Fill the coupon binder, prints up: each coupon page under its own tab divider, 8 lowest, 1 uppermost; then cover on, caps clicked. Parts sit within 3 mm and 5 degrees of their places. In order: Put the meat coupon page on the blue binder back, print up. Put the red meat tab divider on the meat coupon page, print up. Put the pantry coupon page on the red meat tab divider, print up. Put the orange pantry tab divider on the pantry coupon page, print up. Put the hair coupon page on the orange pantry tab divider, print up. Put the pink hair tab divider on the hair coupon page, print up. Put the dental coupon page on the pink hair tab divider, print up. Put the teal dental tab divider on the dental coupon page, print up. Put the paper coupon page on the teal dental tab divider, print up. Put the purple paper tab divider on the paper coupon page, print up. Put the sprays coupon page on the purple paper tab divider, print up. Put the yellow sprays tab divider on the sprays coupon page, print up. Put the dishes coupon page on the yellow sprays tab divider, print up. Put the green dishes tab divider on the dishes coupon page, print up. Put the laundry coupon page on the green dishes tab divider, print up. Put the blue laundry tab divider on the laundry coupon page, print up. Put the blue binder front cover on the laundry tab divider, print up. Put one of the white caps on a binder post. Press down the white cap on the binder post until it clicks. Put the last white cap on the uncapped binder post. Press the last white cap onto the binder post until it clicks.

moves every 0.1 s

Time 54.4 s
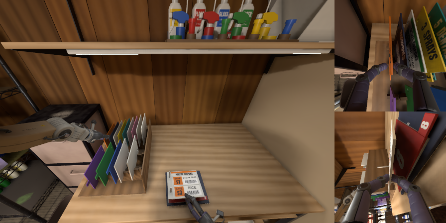C532 R525660310448517584503598482000t500493645i500506646e602612242 L401633381504579562600491504011t500514646i500486646e391550290 E498532

hold
R501498499t500514493i500477487 Lt500495500i500504500
Rt500501500i500499500
Rt500498500i500502500 Lt500495500i500504500
Rt500496500i500504500 Lt500495500i500505500
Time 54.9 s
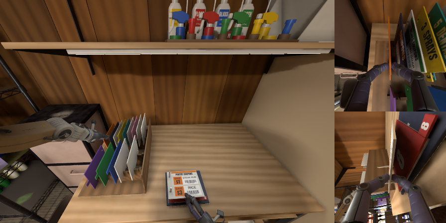C532 R525659310448517584503598482002t500491646i500509647e602612242 L401633381504579562600491504003t500510646i500490646e391550290 E498532

Rt500490499i500510499 Lt500500499
Rt500487499i500513499 Lt500501500i500505500
Rt500491500i500510500 Lt500489495i500514493
Rt500496501i500505501 Lt500477488i500528483
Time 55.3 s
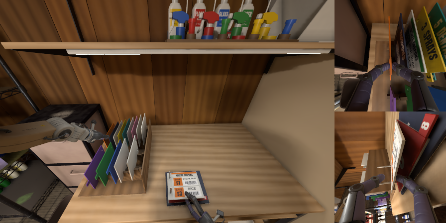C532 R525659310448517584503598482025t500479645i500520646e602612242 L401633381504579562600491504000t500509646i500493646e391550290 E498532

Rt500500501 Lt500469481i500537472
Ri500499500 Lt500471482
R501499501496500500500
R500500502488500499500
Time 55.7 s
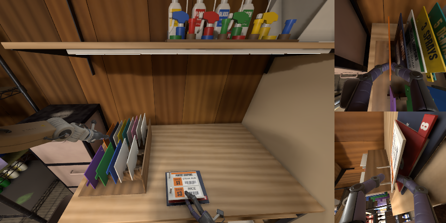C532 R525660310449521583504597477025t500479646i500520647e603612242 L401633381504579562600491504000t500507645i500493646e391550290 E498532

R500501503483500499500
R500501503482500499500
R509499493486500499500 L502492498500500502500
R524496476 L504482499500500506500
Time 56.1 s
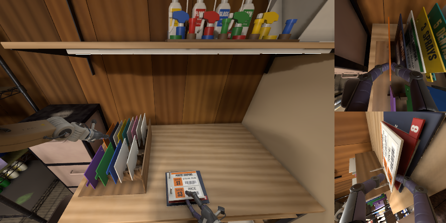C532 R528660309449540576505590456024t500479646i500520646e610607246 L401632381502579561600494504000t500507645i500493646e391549289 E498532

R527488475493499506500 L505468498500500507500
R516477493486499516500 L505455498500500505500
R504469512479500523500 L502449499
R500466518475499526500 L500448500
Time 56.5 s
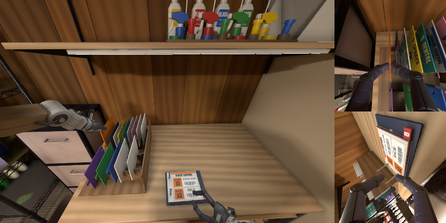C532 R533651308439543566484576437024t500479646i500520646e622596247 L402613381498579562600500504000t500507645i500493646e390538289 E498532

R499465518474499527500 L500448496500500498500
R500464517473499528500 L501447490501501496500
R500464516473499528500e513471520 L502451479504503490500
R500464516473498528500 L504456466506506481500
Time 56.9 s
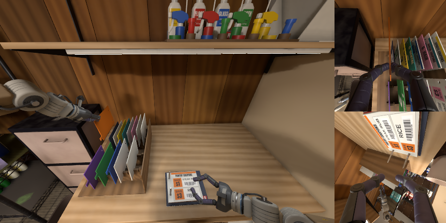C532 R532636314421537550462534414024t500479646i500520646e630583255 L403592375508576565599489501000t500507645i500493646e382527280 E498532

R499465516473498527500 L507463458508507475500
R499465516473499527500 L512467454509508472500
R500466517473500528500 L523477457509509472500
R500467517474500528500 L536493464509509473500
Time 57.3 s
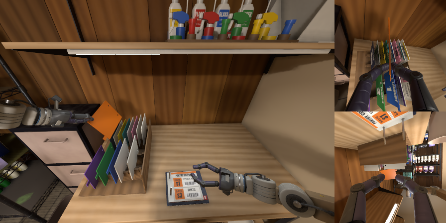C532 R533621322409519537459481411024t500479646i500520646e632578260 L412580358542557571587453486000t500507645i500493646e365534257 E498532

R501466517473499528500 L546505469508508474500
R500466516473499528500 L550512472508507475500
R500467515474500528500 L551516474508507476500
R499466515473500528500 L551517474508507476500e503521509
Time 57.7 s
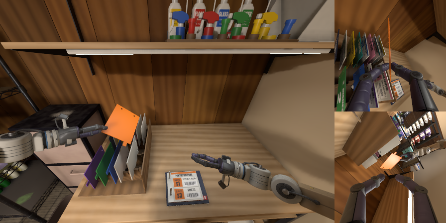C532 R532606329406494534478435428024t500479646i500520646e629582261 L433585346565530570564428472000t500507645i500493646e361545250 E498532

R494467516475499526500 L550516475508507476500e507521520
R485468518478500523500 L550517475508507476500
R479474517484500516500 L550518475508506476500
R478483513493500508500 L551518475509506476500
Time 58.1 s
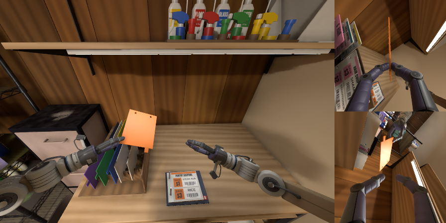C532 R525594337410478537501414449024t500479646i500520646e622589264 L455592336576499565533415459000t500507645i500493646e366557260 E498532

R483491507498501503500 L552518475509506477500
L552517476508506477500
R499498499500500500500 L545514478506505480500e545556518
L532510483505503486500e537541510
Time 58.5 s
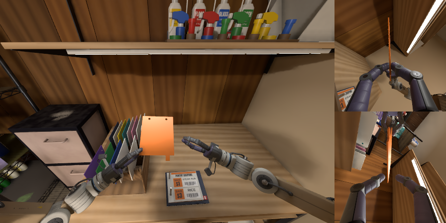C532 R522593338410477538502413450024t500479646i500520646e619591266 L475598327577469556503414448000t500507645i500493646e383581271 E498532

L519505490503502491500
L508502495
hold
hold
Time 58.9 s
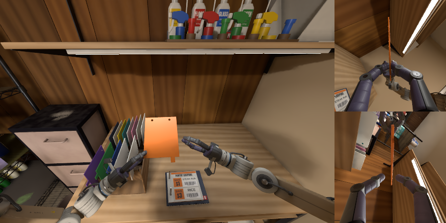C532 R522593338410477538502413450024t500479646i500520646e619591266 L478599326575464555498415447000t500507645i500493646e389587271 E498532

hold
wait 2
L499499499
hold
hold
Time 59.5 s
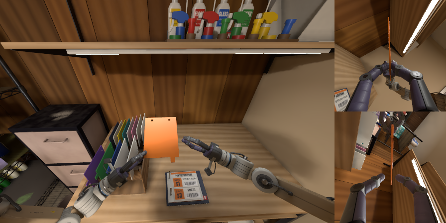C532 R522593338410477538502413450024t500479646i500520646e619591266 L478599326575464555498415447000t500507645i500493646e388587271 E498532

L500499499
hold
Rt500505500i500495500
R497497498501500500500
R492494499t500505500
R485493503501500499500t500505500i500495500
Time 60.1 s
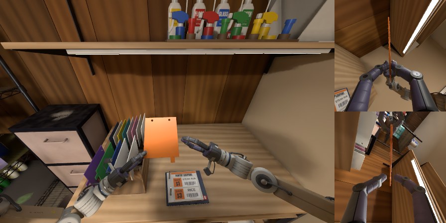C532 R520592338410476537502414449015t500484646i500515646e618591267 L478599326575464555498415447000t500507645i500493646e388587271 E498532

R480493506t500505500i500495500 Lt500473483i500538472
R482494506t500505500
R488495504t500505500i500495500
Rt500505500i500495500
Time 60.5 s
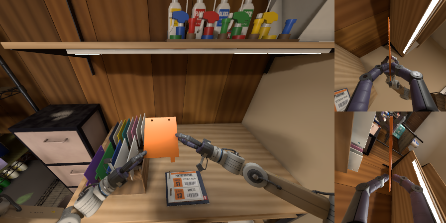C532 R514590341410477537501414449006t500489646i500511646e614592271 L478599326575464555498415447000t500507645i500493646e389587271 E498532

Rt500505500i500495500
Rt500501499i500498499
R500499499t500511494i500483491
Rt500521487i500469480
Rt500528482i500461472
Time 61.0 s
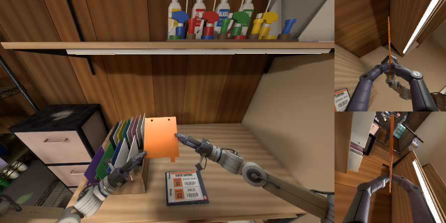C532 R513590341410477537501414449000t500493645i500508646e613592271 L478599326575464555498415447000t500507645i500493646e389587271 E498532

Lt500479488i500530480
Ri500463473 Lt500493497i500511495
Rt500526484 Lt500501500i500499500
Lt500503500i500497500
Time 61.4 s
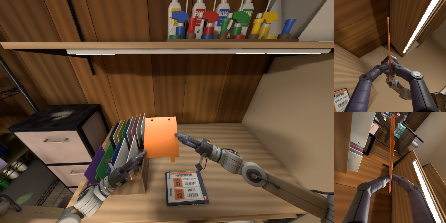C532 R513590341410477537501414449000t500494645i500507645e613592271 L478599326575464555498415447000t500508646i500492646e389587271 E498532

Lt500505500i500496500
Lt500506500i500495500
hold
Lt500502500
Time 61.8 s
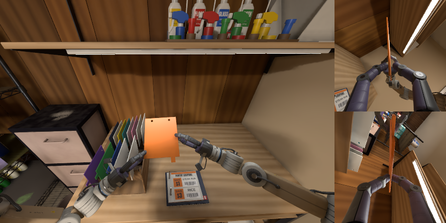C532 R513590341410477537501414449000t500494645i500507645e613592271 L478599326575464555498415447010t500514646i500487646e389587271 E498532

hold
hold
L498499498
L490499498
R500499498501500500500 L481500498499499503500
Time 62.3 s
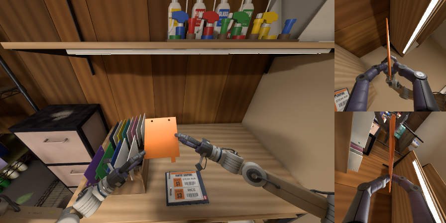C532 R513590341410477537501414449000t500494645i500507645e613592271 L476599325575464555498415447012t500514646i500486647e387587271 E498532

R501501496506502496500 L479498504495498513500
R503504494512503490500 L482496509490497523500
R505507492519505483500 L486495512487497529500
R507509490524507477500 L489495512485496531500
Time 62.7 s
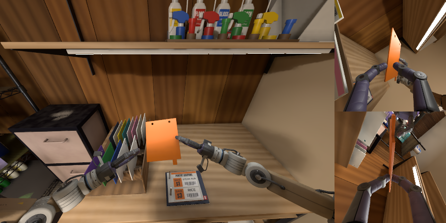C532 R514592339409484538486425436000t500494645i500507645e617590271 L469599329579494561525413458012t500514646i500486647e375569268 E498532

R508511488527507475500 L491496512485496531500
R508511488528507474500e516483498 L492496512486497532500
R507512488528507475500 L492496513486497531500
R507512488528507475500 L491496514486496531500
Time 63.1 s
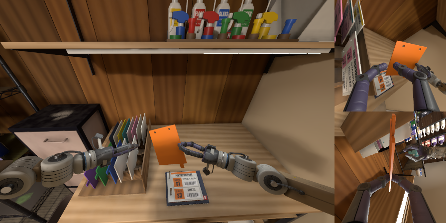C532 R517597336410500544460461417000t500494645i500507645e624583269 L465599335570535562560424476012t500514646i500486647e371547270 E498532

R507515486528507474500 L491496515486496532500
R507518485528508474500 L491496516485496533500
R507521483528508474500 L492496515485495533500
R506524482528507474500 L492497515485495533500
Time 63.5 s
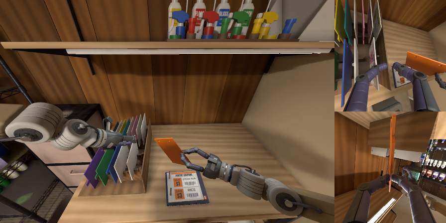C532 R520606329420513558445521419000t500494645i500507645e626584264 L460599342537576553591460494012t500514646i500486647e388522283 E498532

R505528481529507474500 L493500514485495532500
R504531480529507474500 L494505512486495529500
R504534479529508474500 L497512507491497520500
R503535479529508474500 L500517501496499509500
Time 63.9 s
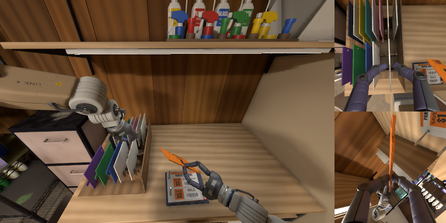C532 R523620322432515572456570444000t500494645i500507645e621595254 L456601347501592539600498504012t500514646i500486647e414513292 E498532

R502535478529508474500e476529476 L499513498
R502537478529508473500
R503537480528507475500
R504538481526507476500
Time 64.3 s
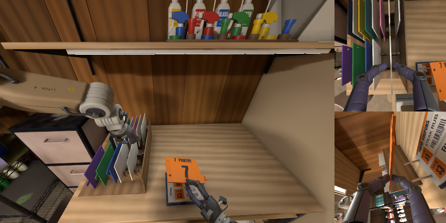C532 R525636314444506583485597483000t500494645i500507645e611607244 L456605347499592538600500504012t500514646i500486647e417515294 E498532

R502532486518505484500
R500525493508503492500
R500513498502501498500
hold
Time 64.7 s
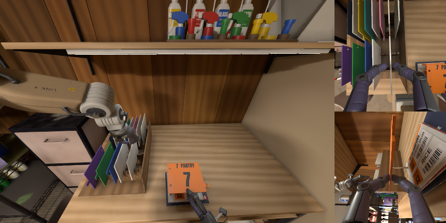C532 R526647310449500586500600500000t500494645i500507645e602612239 L456605348499592538600500504012t500514646i500486647e417515294 E498532

R500499499
hold
hold
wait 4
R499503498499499499500 L500507499499500500500
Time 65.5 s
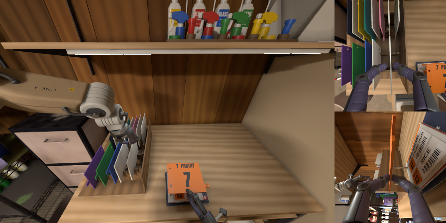C532 R526647310449500586499600500000t500494645i500507645e602612239 L456605348499592538600500504012t500514646i500486647e417515294 E498532

R500509497498498499500 L500515499
R500513498497499500500 L500518499
R500516499496500500500 L500516499500500501500
R499517499496500499500 L499513498
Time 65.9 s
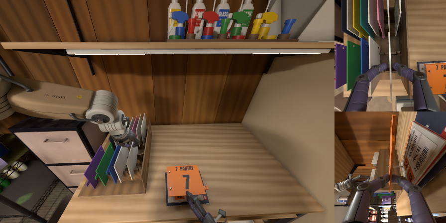C532 R526653310448504585500600495000t500494645i500507645e600613239 L456612348498593537600500504012t500514646i500486647e418520296 E498532

R500516499495500499500 L499511498
R499512500492500500500
R499508500489500499500 L500501499
R500505501485500499500
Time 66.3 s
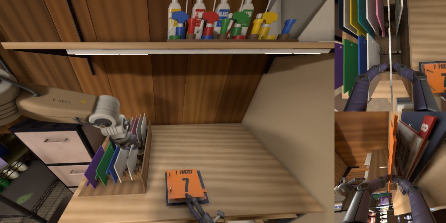C532 R526659310448512584500599487000t500494645i500507645e601613239 L456616347498593537600501504012t500514646i500486647e419522297 E498532

R500502501483500499500
R500500501481500499500
R499499500482500499500
R499498499489500499500
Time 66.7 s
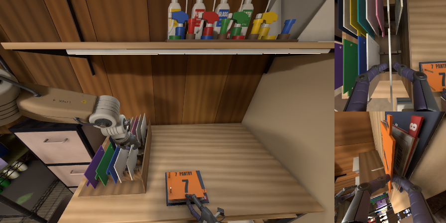C532 R526661310448536578502591459000t500494645i500508646e608608243 L456616348498593537600501504012t500514646i500486647e419522297 E498532

hold
R500499499499499500500t500524485i500461472
hold
hold
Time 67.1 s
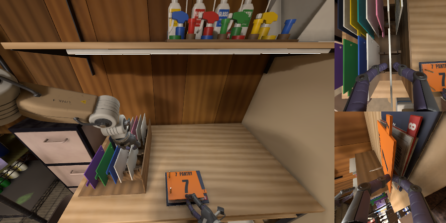C532 R526661310448539576503590456000t500494644i500508646e609607244 L456616348498593537600501504012t500514646i500486647e419522297 E498532

Rt500519489i500469480 Lt500495500i500505500
R499499500t500507497i500488495
Rt500499500i500501500 Li500505500
Rt500497500i500503500 Lt500495500i500505500
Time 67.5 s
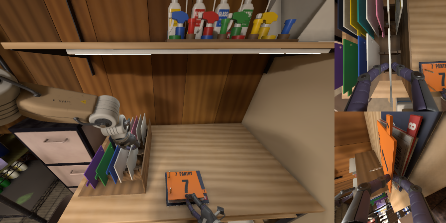C532 R526661310448539576503590456000t500494645i500510647e609608244 L456616348498593537600501504003t500510646i500490647e419522297 E498532

Rt500495500i500504499 Lt500495500i500505500
Rt500487500i500510499 Lt500499500i500501500
Rt500487501i500511500 Lt500490494i500517491
Rt500491501i500507500 Lt500480488i500531480
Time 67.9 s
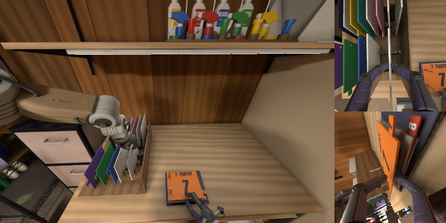C532 R526661310448539576502590456018t500483645i500517646e609608244 L456616348498593537600501504000t500508646i500491647e419522297 E498532

Rt500497501i500504501 Lt500473482i500540470
R500499499i500504501 Li500538472
hold
R500498500 Lt500475484
R502497497i500505502
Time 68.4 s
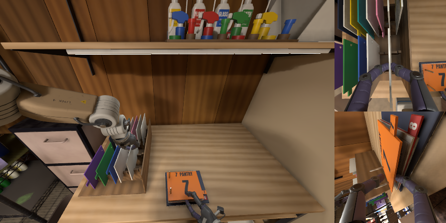C532 R526661310448539576502590456022t500480646i500518646e609607244 L456616348498593537600501504000t500506645i500493646e419522297 E498532

R515496484
R527492472499500502500 L500497498
R520480481494499511500i500499500e530478498 L500488498
R505470497488497522500 L500476499500501499500
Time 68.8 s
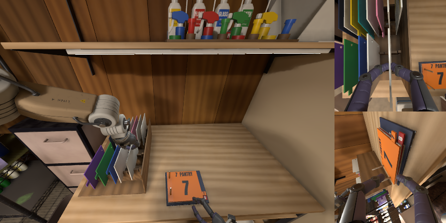C532 R533656303445539574497588452027t500480646i500522647e618601241 L456614347498593537600501504000t500506645i500493646e418520297 E498532

R498463506484495528500i500498499 L498464500501503496500
R496460507482495531500 L498455499504505491500
R496459506482495532500 L498456497507511483500
R496459506482494532500 L497463497509516476500
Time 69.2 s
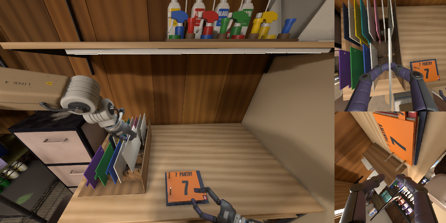C532 R532640305426527562466564431025t500480646i500520647e627590246 L456597347514590542599487495000t500506645i500493646e405513289 E498532

R496459506482494532500 L496467497510518473500e431518467
R496460507482495532500 L497468498511518472500e439526466
R496461507482495532500 L499470498511518472500e451532469
R497461507482495532500 L500472498512519471500
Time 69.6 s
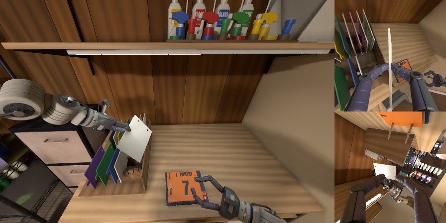C532 R531623308414504551451523416025t500480646i500520647e631586249 L457583347557569545582454466000t500506645i500493646e380523276 E498532

R497460506482495532500 L504478497512519471500
R496461506482495531500 L508488494512518472500
R496461506482495532500 L514499491512518471500
R494461506482496531500 L519508489512519471500
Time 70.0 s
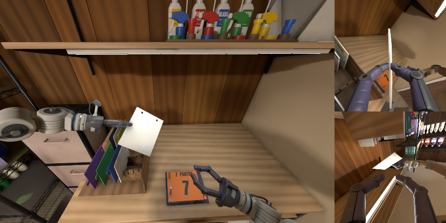C532 R529608311414480548455482412025t500480646i500520647e628590249 L461576345586536535551437441000t500506645i500493646e372540271 E498532

R487463510485496526500 L522513487511518472500
R481465514488497521500e479518512 L524516486511518471500
R481474513494499512500 L525516486511518471500
R483484510498500505500 L526517486511518473500
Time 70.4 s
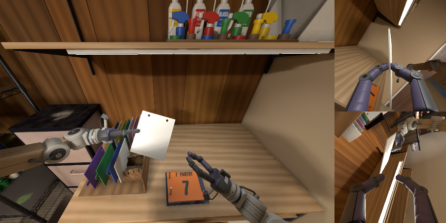C532 R522591317423460550472451417025t500480646i500520647e621597252 L472581339599488508499438422000t500506645i500493646e382564280 E498532

R491493505 L522514487509514478500
R498498500500500500500 L516510490506509484500
L509506493503505491500
R500499498
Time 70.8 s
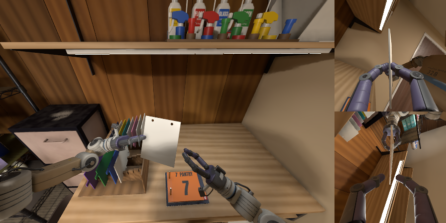C532 R520590318423460550473450418025t500480646i500520647e618598253 L478585335593465491473449418000t500506645i500493646e399583283 E498532

hold
hold
R495495500500502499500t500505500i500495500
R490491501499503498500
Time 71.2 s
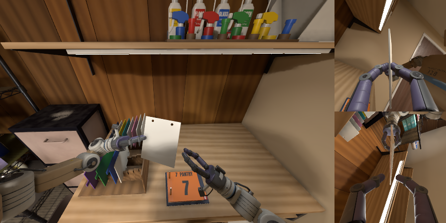C532 R519590318423460550472450418025t500480646i500520647e618598253 L478585335593465491473449418000t500506645i500493646e400584283 E498532

R485489504499502498500i500495500 L500498498
R483490508t500505500i500495500
R485491509t500505500i500495500
R490493506i500495500
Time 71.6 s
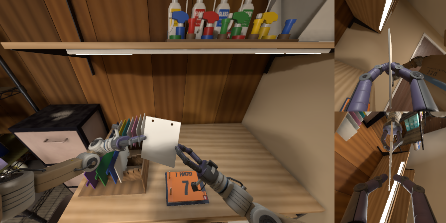C532 R513586321424462552469450419012t500486646i500514647e614600257 L478585335593465491473449418000t500506645i500493646e400584283 E498532

R495496502t500505500i500495500
Rt500505500i500495500
Ri500495500
Rt500501500i500499500
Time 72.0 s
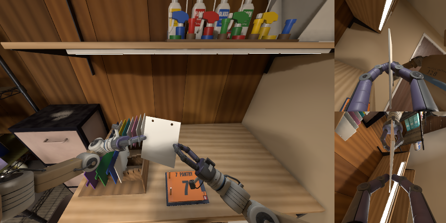C532 R511585323424462552469450419000t500492646i500509647e613601258 L478585335593465491473449418000t500506645i500493646e400584283 E498532

Rt500510495i500484492
Rt500521488i500470481
Rt500528482i500461471 Lt500481489i500531481
Ri500462472 Lt500493497i500512495
Lt500501500i500499500
Lt500503500i500497500
Lt500504500i500496500
hold
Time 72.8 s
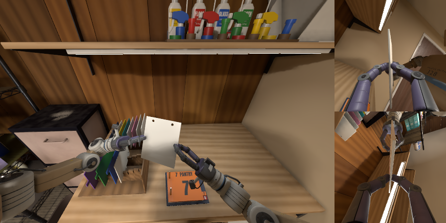C532 R511585323424462552469450419000t500494645i500507646e613601258 L478585335593465491473449418004t500510645i500489646e400584283 E498532

hold
hold
hold
hold
L498499498
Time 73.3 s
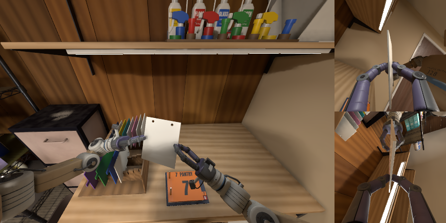C532 R511585323424462552469450419000t500494645i500507646e613601258 L478585335593465491473449418007t500512645i500488646e400584283 E498532

L489503500
R500499499501500499500 L478507503500498502500
R502502498504502495500 L471510514498491508500
R504505497508504490500 L470509525496484515500t500501500i500499500
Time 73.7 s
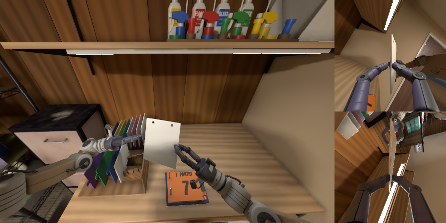C532 R512586323423464553465455418000t500494645i500507646e614600258 L468589340596473500485445418007t500512645i500488646e396583281 E498532

R506509495514507483500 L476507533494479521500t500502500
R508512494518509476500 L483505538493476524500t500502501
R510514494520510473500 L486505540493474526500t500502501i500499500
R511515494521511473500 L487506540493473527500
